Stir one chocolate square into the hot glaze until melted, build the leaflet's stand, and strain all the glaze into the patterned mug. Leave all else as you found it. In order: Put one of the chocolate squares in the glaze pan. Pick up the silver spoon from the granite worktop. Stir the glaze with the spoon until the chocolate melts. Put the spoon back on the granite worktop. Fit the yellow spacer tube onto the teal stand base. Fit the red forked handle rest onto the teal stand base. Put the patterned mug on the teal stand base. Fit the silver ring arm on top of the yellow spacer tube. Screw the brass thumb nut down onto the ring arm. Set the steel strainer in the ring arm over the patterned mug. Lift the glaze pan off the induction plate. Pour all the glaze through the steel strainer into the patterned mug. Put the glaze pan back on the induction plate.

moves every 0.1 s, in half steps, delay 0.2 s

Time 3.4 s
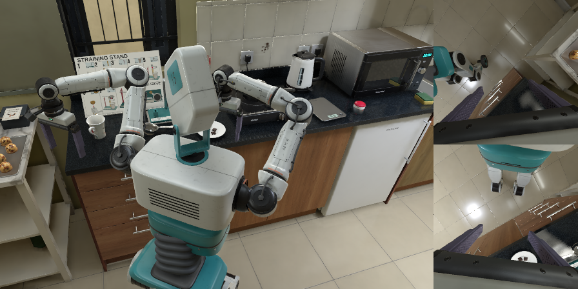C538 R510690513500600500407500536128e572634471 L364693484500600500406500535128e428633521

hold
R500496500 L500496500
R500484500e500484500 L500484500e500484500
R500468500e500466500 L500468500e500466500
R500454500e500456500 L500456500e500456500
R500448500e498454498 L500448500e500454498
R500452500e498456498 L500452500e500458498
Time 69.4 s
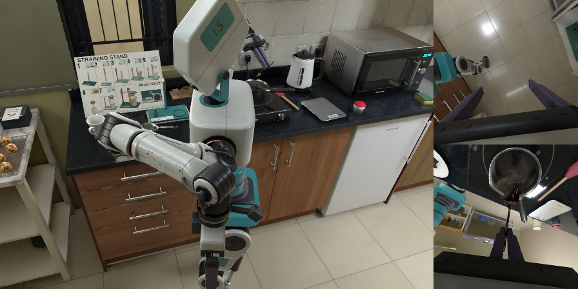C538 R570669634550561439576502564009e520605605 L504669356500600500499500400128e447609403

hold
hold
hold
hold
hold
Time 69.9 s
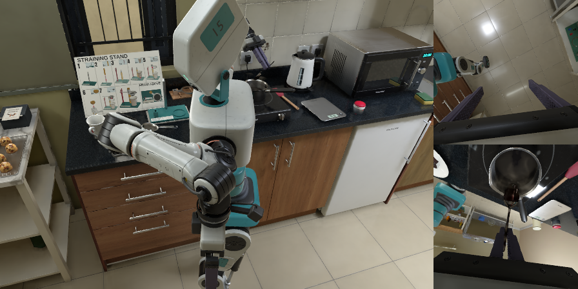C538 R570669634550561439576502564009e520605605 L504669356500600500499500400128e447609403

hold
hold
hold
hold
hold
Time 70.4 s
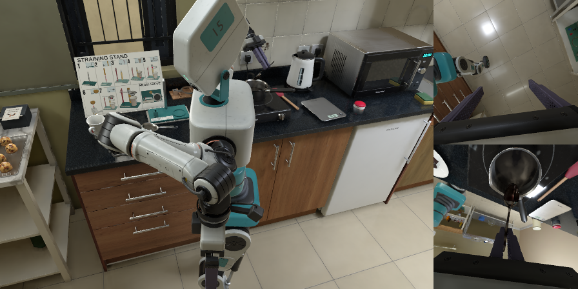C538 R570669634550561439576502564009e520605605 L504669356500600500499500400128e447609403

hold
hold
hold
hold
hold
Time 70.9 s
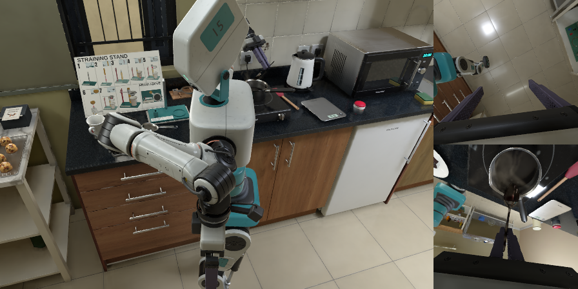C538 R570669634550561439576502564009e520605605 L504669356500600500499500400128e447609403

R498490500504502501500
R494480501510504503500e490484489
R478484503519508507500e483474480
R458498506528512510500e490466471
R441526509530514512500e496468470
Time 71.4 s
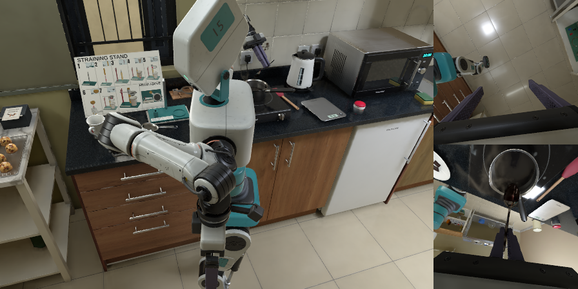C538 R569667634548565441578499563009e519604604 L504669356500600500499500400128e447609403

R428552508528514514500e496474474
R424566507526514512500
R423570509524514513500
R423572509524514513500
R423572509526514514500
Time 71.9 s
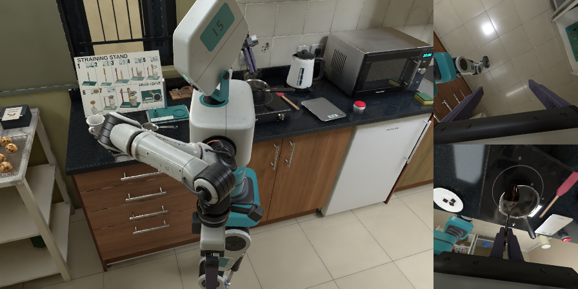C538 R551678636533583456586493551009e517596597 L504669356500600500499500400128e447609403

R423570511528514514500
R425570511528514514500
R425570511526514512500
R425570511524514513500
R427572511524512513500
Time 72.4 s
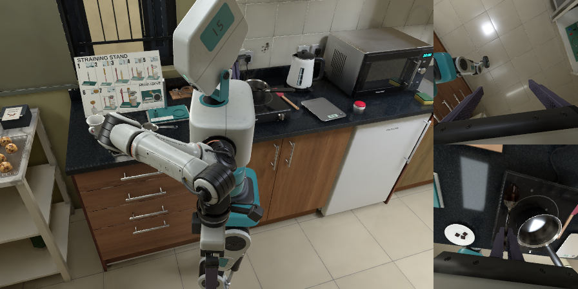C538 R528700640517596477593493536009e515593593 L504669356500600500499500400128e447609403

R431572510524512513500
R441574511526514514500
R451572511529516516500
R467556509524512513500
R480536505516508510500
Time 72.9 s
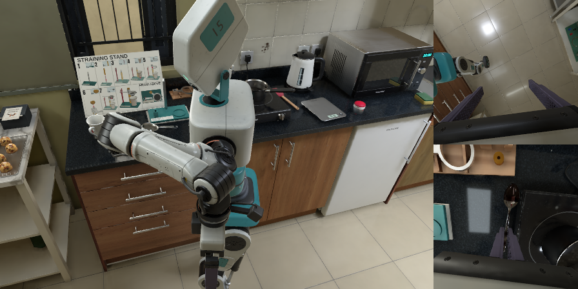C538 R510720642503600499598497522009e513594596 L504669356500600500499500400128e447609403

R490516503
R498504502502502502500
hold
hold
hold
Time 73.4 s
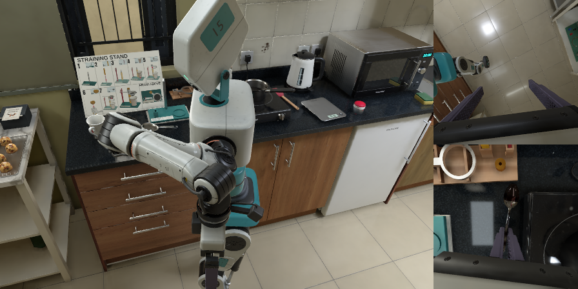C538 R508725643498600506598500517009e514596597 L504669356500600500499500400128e447609403

hold
R500506500
R500514498500500502500
R500526498
R500532500500502502500
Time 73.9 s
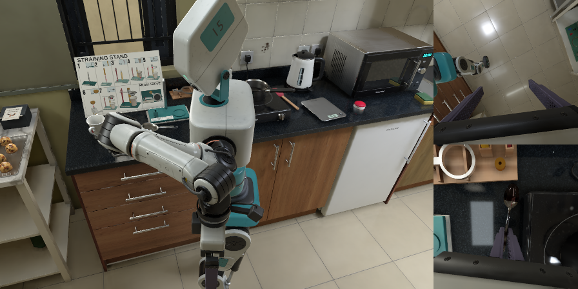C538 R508726643498600506598500518009e514596597 L504669356500600500499500400128e447609403

R500530500
R500522500
R500514498
R500506500500500500521
hold
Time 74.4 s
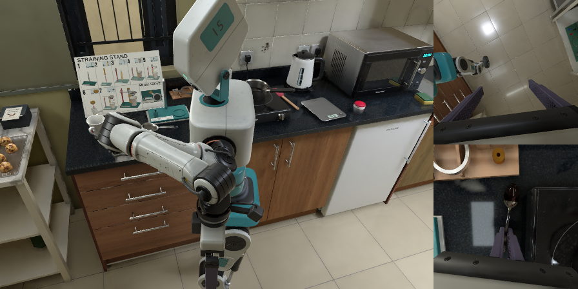C538 R508733643497600506599502517009e515600602 L504669356500600500499500400128e447609403

hold
hold
R502502500
hold
hold
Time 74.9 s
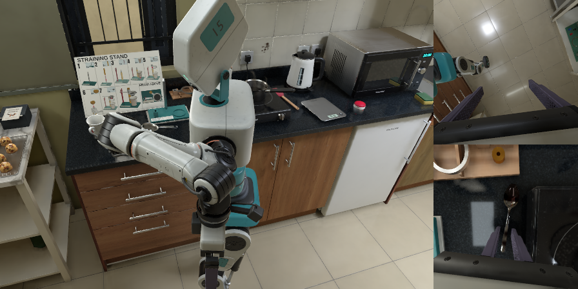C538 R508734643497600506599502517030e515601602 L504669356500600500499500400128e447609403

hold
hold
R500488500
R498474502500504502514
R492458513501518504500
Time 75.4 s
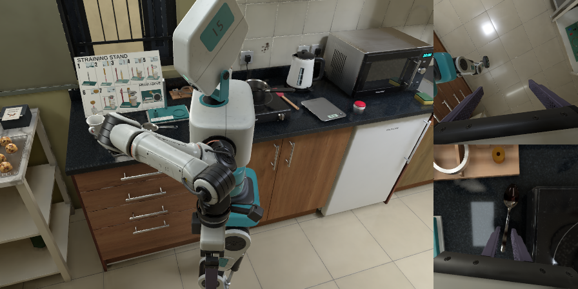C538 R508734643497600506599502517030e515601602 L504669356500600500499500400128e447609403

R485448522499534506500
R477446538499552508500
R470450547501566510500
R467454551502572512500
R467456553502574512500
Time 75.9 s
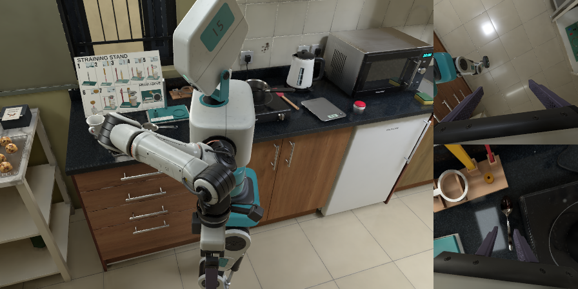C538 R504721649494600508599507485044e513596597 L504669356500600500499500400128e447609403

R469456553502574512500
R467456553502574512500
R467456553500574512500
R467456553500574514500
R469458553498574516500e450514501
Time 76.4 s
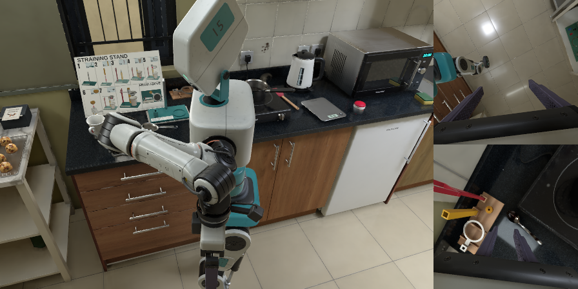C538 R495709664491599515564517425044e501594596 L504669356500600500499500400128e447609403

R469456553499574518500
R467456553497574519500
R467454553497572521500
R466456556497572521500
R466458557497574521500
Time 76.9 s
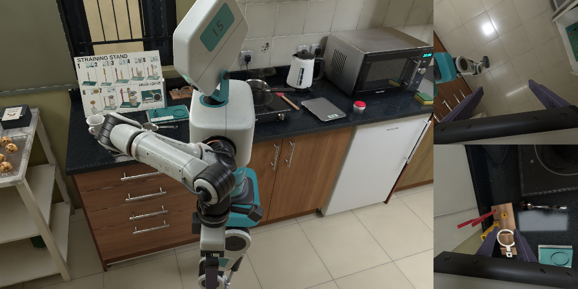C538 R486696678487597520496520402044e488599597 L504669356500600500499500400128e447609403

R471468553497574521500
R474480544497572521500
R480496531497570521500
R487508522499564520500
R494512513498548516500
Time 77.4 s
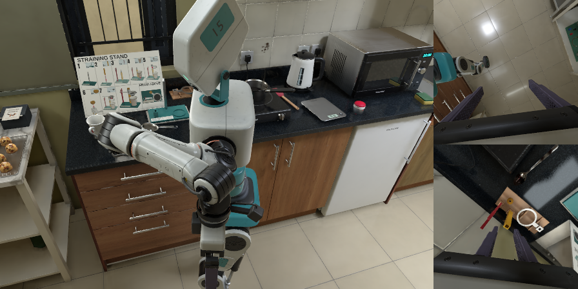C538 R478688692485595527432509427044e481606601 L504669356500600500499500400128e447609403

R499512506497530510500
R500508502499514506500
R500504500500504502500
hold
hold
